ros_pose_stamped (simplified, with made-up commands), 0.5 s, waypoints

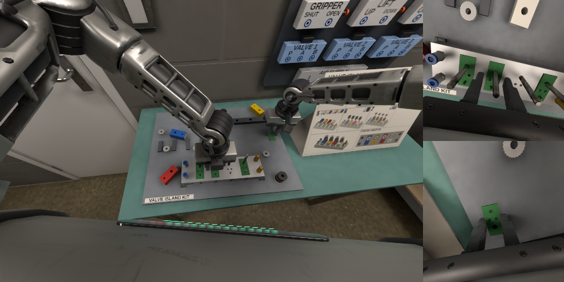R 479 -228 844, 0 0 -100, -8 100 0, 27. L 296 6 882, 0 0 -100, 15 -99 0, 37. Base. Head 4 57. Camera 110 5 1329, 54 4 -84, 7 -100 0
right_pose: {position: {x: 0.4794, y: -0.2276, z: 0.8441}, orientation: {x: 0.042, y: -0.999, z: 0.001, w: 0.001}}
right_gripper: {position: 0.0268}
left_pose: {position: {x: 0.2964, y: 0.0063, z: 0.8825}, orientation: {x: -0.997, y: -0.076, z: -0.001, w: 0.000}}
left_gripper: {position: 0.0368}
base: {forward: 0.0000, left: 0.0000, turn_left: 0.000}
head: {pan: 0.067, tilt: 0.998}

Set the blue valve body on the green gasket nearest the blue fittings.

right_pose: {position: {x: 0.4522, y: -0.1989, z: 0.9034}, orientation: {x: 0.041, y: -0.999, z: 0.002, w: 0.002}}
right_gripper: {position: 0.0000}
left_pose: {position: {x: 0.3137, y: 0.0251, z: 0.9483}, orientation: {x: -0.999, y: 0.040, z: -0.002, w: -0.002}}
left_gripper: {position: 0.0458}
base: {forward: 0.0000, left: -0.0003, turn_left: 0.000}
